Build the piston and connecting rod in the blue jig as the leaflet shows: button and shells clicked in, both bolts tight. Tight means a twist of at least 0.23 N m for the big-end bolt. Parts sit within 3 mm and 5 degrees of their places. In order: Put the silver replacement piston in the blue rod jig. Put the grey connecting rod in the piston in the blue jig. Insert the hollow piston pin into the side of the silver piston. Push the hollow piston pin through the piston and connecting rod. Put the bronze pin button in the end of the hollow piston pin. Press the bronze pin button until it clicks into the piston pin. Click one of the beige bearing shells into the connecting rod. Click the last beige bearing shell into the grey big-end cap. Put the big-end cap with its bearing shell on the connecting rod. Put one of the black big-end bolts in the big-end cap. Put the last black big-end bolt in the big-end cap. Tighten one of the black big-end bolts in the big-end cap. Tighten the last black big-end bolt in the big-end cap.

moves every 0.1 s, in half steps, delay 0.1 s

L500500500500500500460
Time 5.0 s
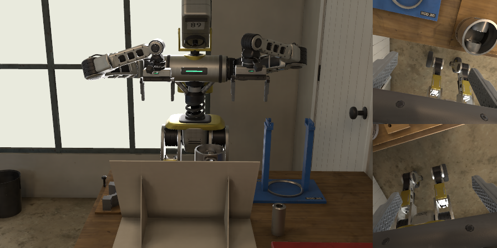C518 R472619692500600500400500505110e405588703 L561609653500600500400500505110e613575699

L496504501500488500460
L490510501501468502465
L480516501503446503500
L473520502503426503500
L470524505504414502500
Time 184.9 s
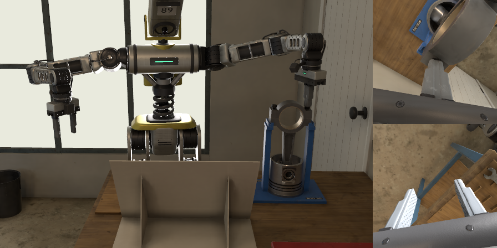C518 R390638637501600500561500579060e349591696 L607605620500600500482500598000e595561690

L497510500501622502500e502504499
L497510500501622502500
L497510500501620502500
L497510500501620502500
L497510500501614502500e501504502
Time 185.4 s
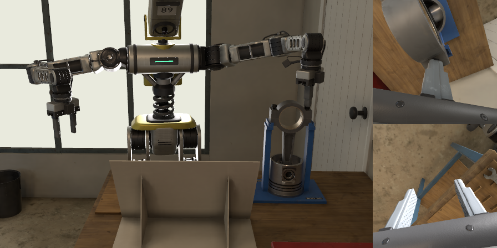C518 R390638637501600500561500579060e349591696 L607605620500600500573500569000e595562690

L497510500501572502500
L497510500501526502500
hold
hold
L497496500501478502500
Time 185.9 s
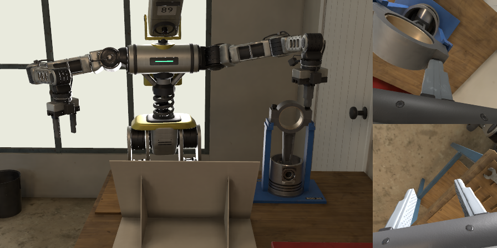C518 R390638637501600500561500579060e349591696 L607605620501600500595499533000e595562690

L497486500501450502500
L500486500500420500500
L501496502500398500500e498494501
L501502502500388500500
L500500500500384500500
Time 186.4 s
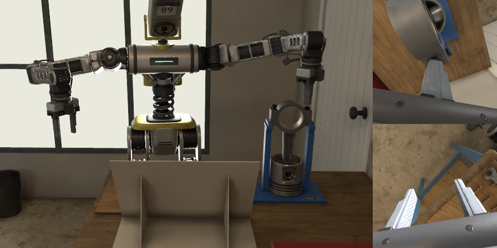C518 R390638636501600500561500579060e349591696 L607604620500600501554500584000e595561690

L500500500502384499500e497492500
L500500500502384499500
L499500498500384500500
L500502500500384500500
L500500500500386500500e498494501
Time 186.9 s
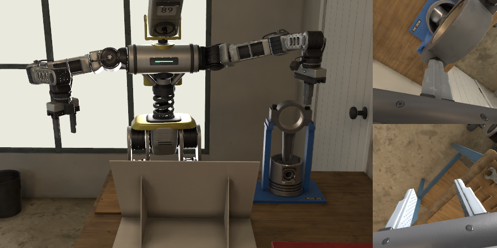C518 R390638636501600500561500579060e349591696 L606603620500600500450499587000e595560690

L500500500502386499500
L500498500502384499500
L500502500500384500500e500496503
L501502502500384500500
L500500500500384500500
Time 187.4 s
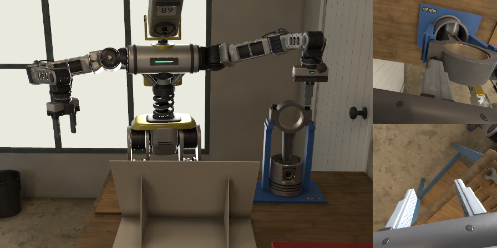C518 R390638636501600500561500579060e349591696 L607604620500600500400500496000e594559690

L500500500502384499500e497492503
L500500500502386499500
L500498500500386500500
L500500500500384500500
L500504500500384500500e498494501
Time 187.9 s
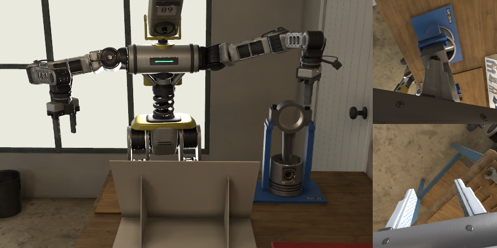C518 R390638636501600500561500579060e349591696 L607603620500600501457500410000e594558690

L500508500500388500500
L500512500502410499500
L500516500500442500500
L500512500499510498500
L500510500500576500500e501502502
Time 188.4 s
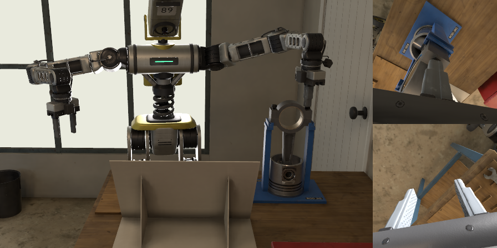C518 R390638637501600500561500579060e349591696 L606605620500600500532500405000e594558690

L500510500501606502500e500502500
L500510500501612502500e501504502
L500510500501612502500
L499510498501612502500
L499510498501612502500
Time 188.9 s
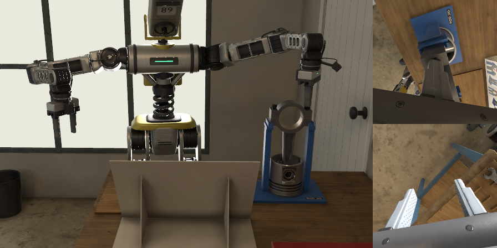C518 R390638637501600500561500579060e349591696 L607605620500600500440500420000e594558691

L499510498501612502500e502508499
L499510498501612502500e501506502
L499510498500612503500e501504502
L497510497500612503500e502504499
L497510497501612502500e500506500
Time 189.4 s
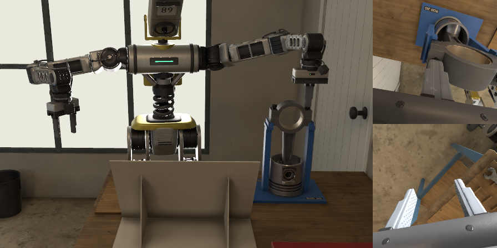C518 R390638637501600500561500579060e349591696 L607605620500600500400500510000e595560691

L497510497500612500500e502506499
L497510497501614502500e500508500
L497510500501614502500e503510500
L500510500501604502500e501504502
L500510500501566502500e500502500
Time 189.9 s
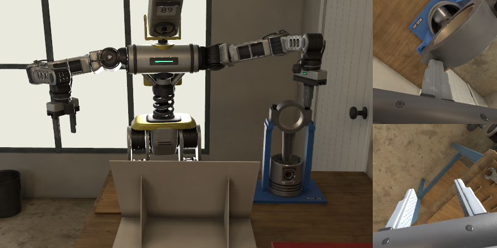C518 R390638637501600500561500579060e349591696 L606605620500600500457500590000e595561690

L500510500500526500500e503504503
hold
hold
L499502498501502502525
L499494498
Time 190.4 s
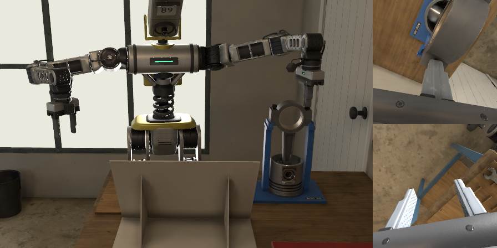C518 R390638637501600500561500579060e349591696 L607605620500600500475500597000e595561691

L499490498
L500490500
hold
hold
L500500500
hold
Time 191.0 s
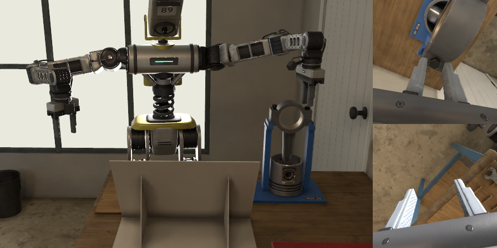C518 R390638636501600500561500579060e349591696 L606604620500600500476500597025e595560690

hold
L501504502
L504510502
L504514502
L503512500
L503508500
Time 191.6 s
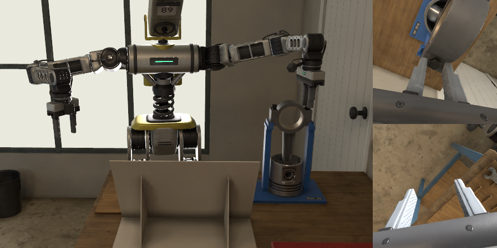C518 R390638636501600500561500579060e349591696 L607606620500600500476500597025e595561690

hold
hold
hold
L500500500500500500475
hold
hold
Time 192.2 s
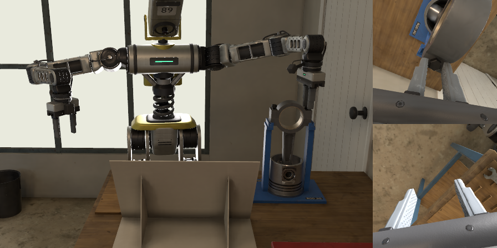C518 R390638636501600500561500579060e349591696 L607606620500600500476500597016e595561691

hold
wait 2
L500500500500510500500
L500500500500522500500
L500500500500534500500
L500500500500544500500
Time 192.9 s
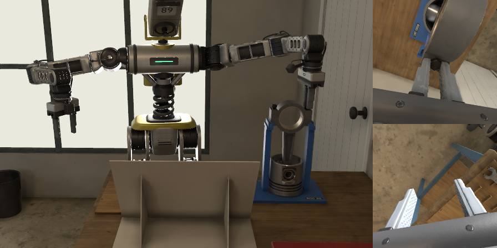C518 R390638636501600500561500579060e349591696 L607606620500600500486500599016e595562690

L500500500500546500500
L500500500500542500500
L498500501500530500500
L498500501500516500500
L498500501500508500500
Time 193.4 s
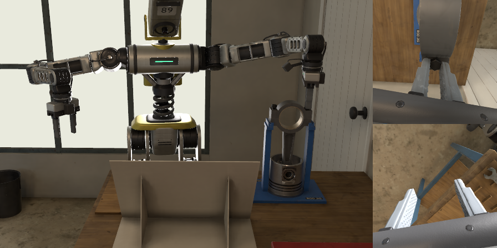C518 R390638636501600500561500579060e349591696 L607606620500600500518500598016e596562690

hold
hold
L498500501500502500514
L498500501500502500508
L501500502500502500500
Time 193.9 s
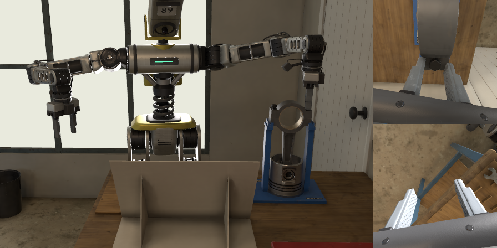C518 R390638636501600500561500579060e349591696 L607607620500600500520500598030e596562690

hold
L500500500
hold
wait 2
L497482500500492500500
L494466500500478500500e493482498
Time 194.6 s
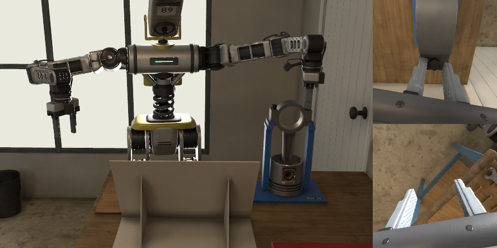C518 R390638636501600500561500579060e349591696 L607606620500600500520500598024e596563691

L486458499500448500500e490474498
L479460500500416500500
L472472501500398500500
L467486499500394500500
L465492499501392502500e496488501
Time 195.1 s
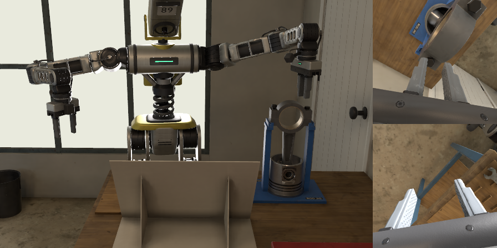C518 R390638636501600500561500579060e349591696 L602597620500600500454500589024e594558690

L463494500501392502500e495486504
L462494502500392500500e498490504
L460500500500392500500e498492501
L457504500500394500500e498492501
L455508500500394500500e497492500
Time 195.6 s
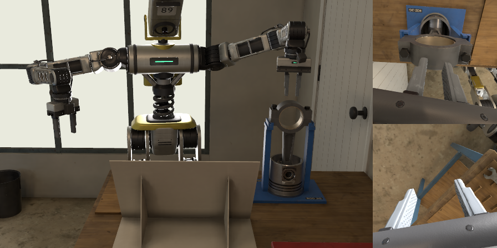C518 R390638636501600500561500579060e349591696 L591596620500600500400500508024e594555691

L455508500500394500500e496492498
L456510501501394502500e496492498
L464516502501398502500e497496500
L473520500498406501500e500498503
L482518500500430500500
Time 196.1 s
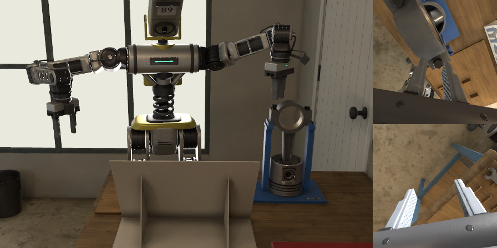C518 R390638636501600500561500579060e349591696 L580599621500600500437500422024e593553691

L489512499500454500500
L496506501500478500500
L500502500
hold
L500500500500500500500
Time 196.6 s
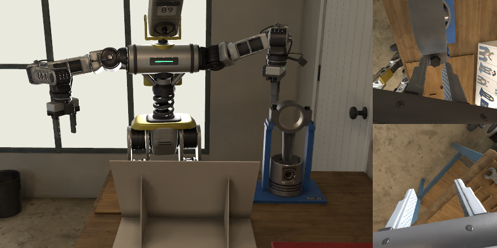C518 R390638636501600500561500579060e349591696 L578602620500600500462500407024e592553691

hold
hold
L500500500498480501476
L497500500498456501500
L497500500500432500500
L500502500500416500500e496490501
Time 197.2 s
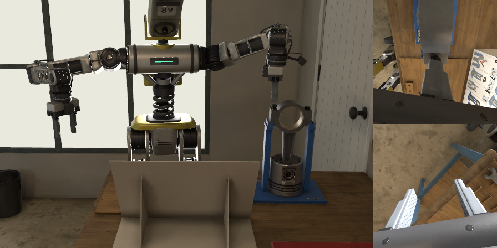C518 R390638636501600500561500579060e349591696 L578602621500600500492500400000e593553691

L500502500500408500500
L500502500501404502500
L500504500500404500500
L500506500500408500500
L500512500500426500500
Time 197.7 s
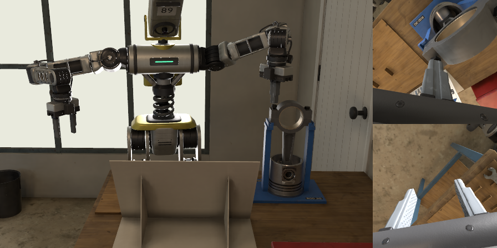C518 R390638636501600500561500579060e349591696 L578602621500600500566500425000e592552691

L500516500500454500500
L500512500500520500500
L500508500500584500500
L500508500500614500500
L500508500500620500500
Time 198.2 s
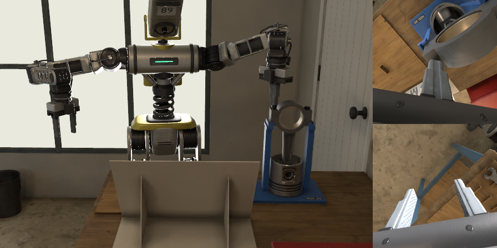C518 R390638637501600500561500579060e349591696 L578604621500600499556500417000e593553691

L499508498500622500500e503508497
L499508498500622500500e502504499
L499508498500620500500e503508497
L499508498500620500500e503512497
L499508498500622500500e503512497
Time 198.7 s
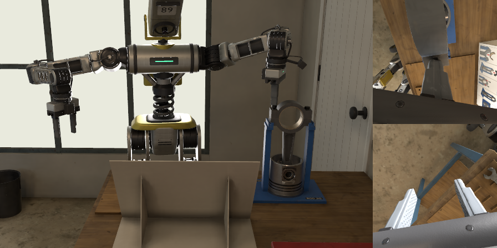C518 R390638637501600500561500579060e349591696 L578604621500600499451500413000e594556691

L499508498500622500500e503510497
L500508497501620502500e502510496
L500508497500620500500e502508499
L500508497500620500500e500502500
L500508497500620500500e502504499
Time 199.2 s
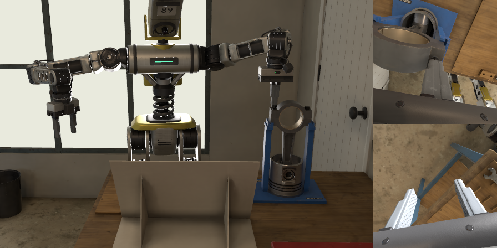C518 R390638637501600500561500579060e349591696 L578604621500600500400500506000e594558691

L499508496500622500500e503508500
L497508497498622501500e503508500
L499508498500620500500e503508500
L499508498500620500500e503510500
L499508498500620500500e503510500
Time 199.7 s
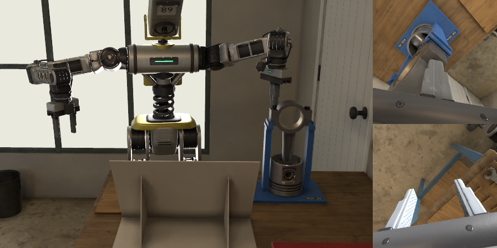C518 R390638637501600500561500579060e349591696 L578604621500600500462500592000e594559690

L499508498500620500500e503510500
L499508498500620500500e502506499
L497508497501622502500e502508499
L497508497501622502500e502510499
L499508498498620501500e503508500
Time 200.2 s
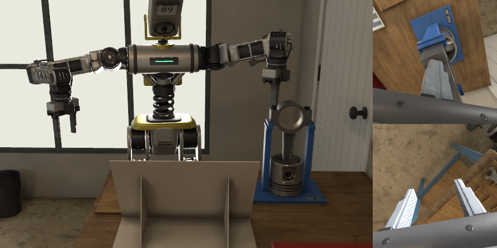C518 R390638637501600500561500579060e349591696 L578604621500600500566500575000e595560690

L499508498498620501500e503508500
L499508498500612500500e502508499
L497508497500570500500
L496508498500526500500
hold
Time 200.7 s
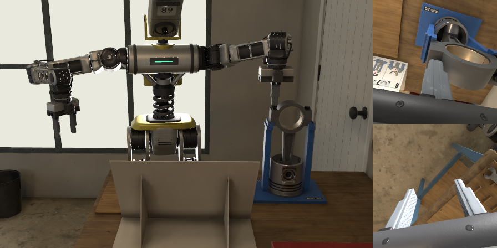C518 R390638637501600500561500579060e349591696 L578604621500600500600500499000e595562690

L497508500501502502500
hold
L497506500501498502500
L499496498501478502500
L499486498500450500500
L499486498498418501500
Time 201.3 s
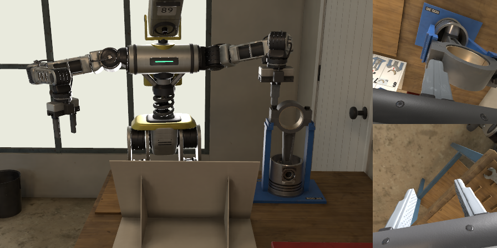C518 R390638636501600500561500579060e349591696 L578604620500600500599500510000e595562689

L498496501498396501500e500490503
L501502502501386502500
L500500500500384500500
L500500500502382499500e497492500
L500500500500382500500
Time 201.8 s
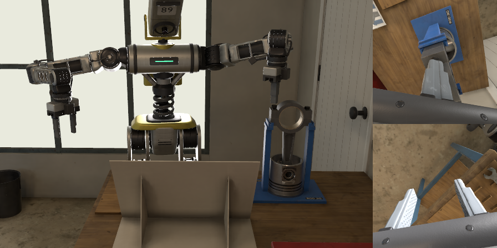C518 R390638636501600500561500579060e349591696 L578603621500600499545501589000e595560690

L500500500500384500500
L500500500501384502500e497492500
L500500500501382502500
L500500500500382500500
L500500500500384500500e498494501
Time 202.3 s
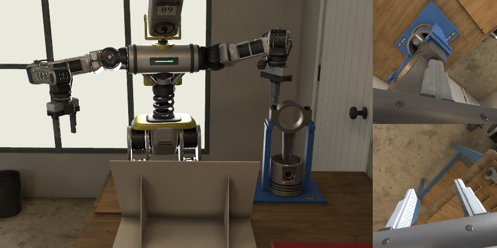C518 R390638636501600500561500579060e349591696 L578602621500600500440500580000e594558690

L500500500500384500500
L500500500501382502500e496488501
L500500500501382502500
L500500500500384500500
L500500500500384500500e498490501
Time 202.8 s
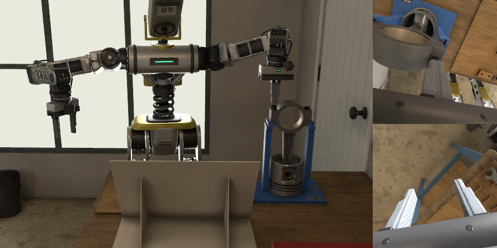C518 R390638636501600500561500579060e349591696 L578602621499600500402499483000e594556691

L500500500500382500500
L500500500500382500500
L500502500501384502500e496490501
L500500500501384502500
L500498500500384500500
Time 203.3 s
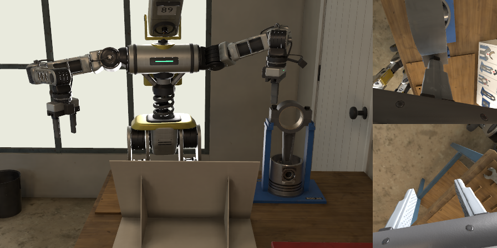C518 R390638636501600500561500579060e349591696 L578603620499600500471500404000e593554691

L500500500500382500500e497490503
L500502500500382500500
L500506500500388500500
L500514500500408500500e497494500
L500518500500442500500
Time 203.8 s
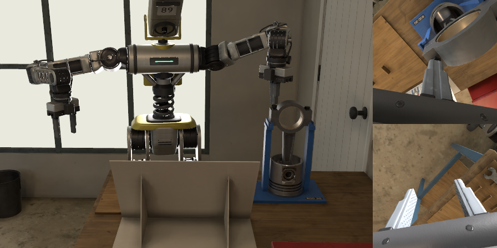C518 R390638636501600500561500579060e349591696 L578604621500600500575500434000e592551691

L500510500500514500500
L500510500501582502500
L500510500500614500500
L500510500500620500500
L499510498500620500500
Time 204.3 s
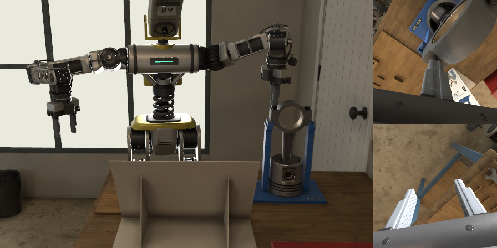C518 R390638637501600500561500579060e349591696 L578604621500600499532499405000e593553691

L499510498500620500500
L499510498500622500500
L499510498501622502500e503510497
L499510498501622502500e502506499
L499510498500622500500e502508499
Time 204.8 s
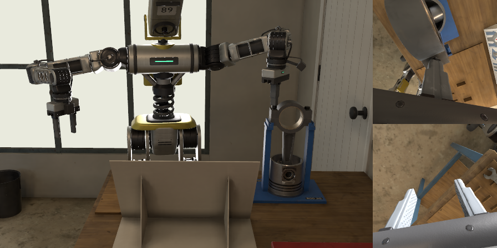C518 R390638637501600500561500579060e349591696 L578604621500600500429500430000e594557691

L499510498500620500500e503512497
L499510498500620500500e503508500
L499510498500622500500e503504503
L497510500500622500500e502506499
L496510498501620502500e502508499
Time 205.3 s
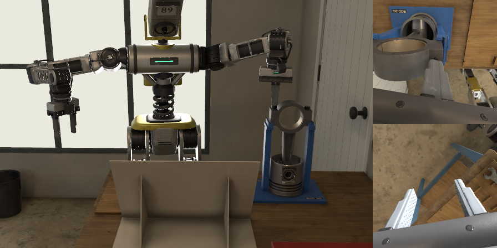C518 R390638637501600500561500579060e349591696 L578604621500600499406501533000e594558691

L497510500501620502500e503512497
L499510498500622500500e503508500
L499510498500622500500e503508500
L497510500500622500500e503512497
L497510500501620502500e502508499
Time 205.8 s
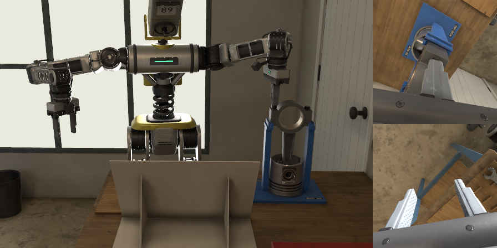C518 R390638637501600500561500579060e349591696 L578604621500600499499501600000e595560690

L497510500501620502500
L497510500500622500500
L497510500500622500500
L497510500500622500500e502506499
L499510498501622502500e501504502
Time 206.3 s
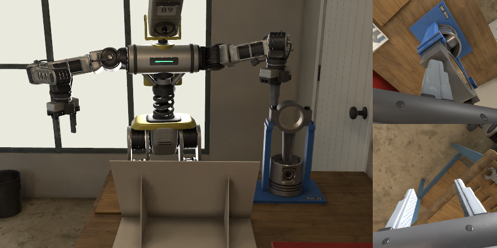C518 R390638637501600500561500579060e349591696 L578604621500600499584500555000e595562690

L499510498501612502500e502508499
L499510498501570502500e501504502
L499510498500528500500e501504502
hold
hold
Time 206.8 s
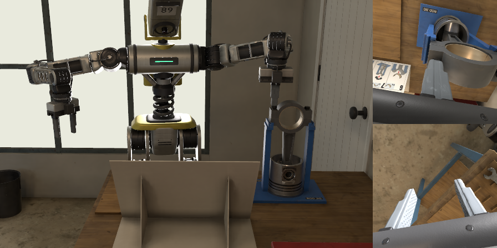C518 R390638637501600500561500579060e349591696 L578605621500600500600500493000e595562690

L499496498501476502500
L499486498501448502500
L500486500498418501500
L498496501500394500500e500490506
L500502500500384500500
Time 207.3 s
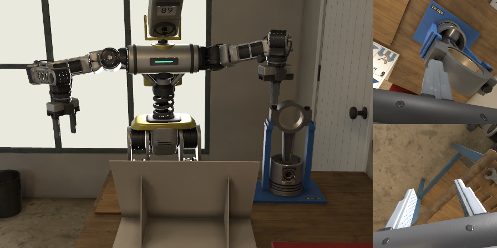C518 R390638636501600500561500579060e349591696 L578603621500600500592501539000e595561689

L500500500500382500500
L500500500500382500500e500494503
L500500500500382500500
L500500500501382502500
L500500500501382502500e497492500
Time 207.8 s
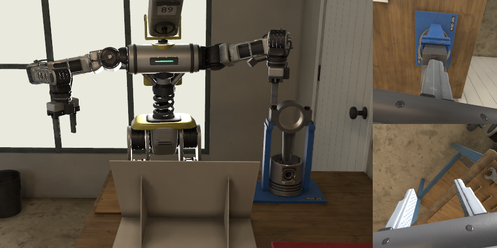C518 R390638636501600500561500579060e349591696 L578603620500600499506501600000e595559690

L500500500500382500500
L500500500500382500500
L501500502501382502500e498492501
L502500499501382502500
L499500498500382500500
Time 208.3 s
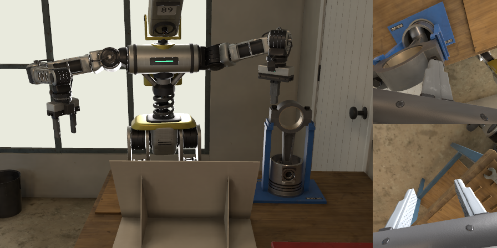C518 R390638636501600500561500579060e349591696 L578603620499600500408500539000e594557690

L500502500500382500500e497490503
L501500502500382500500
L500498500501382502500
L498500501501382502500e497490500
L500500500500382500500
